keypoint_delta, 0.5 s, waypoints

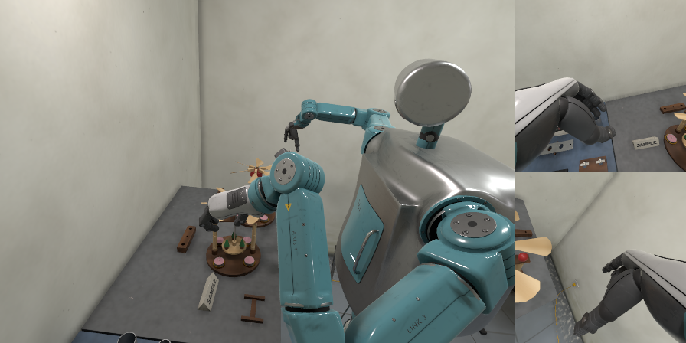R 197 439 1211, 9 99 5, -40 -1 92, 71, tips 15 -12 123, 15 106 124, 6 44 74. L -41 356 467, -7 88 46, 99 0 16, 31, tips 15 -23 125, 22 -69 125, 4 -70 125. Base. Camera 784, 3 44 90, 100 -7 0

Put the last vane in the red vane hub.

done
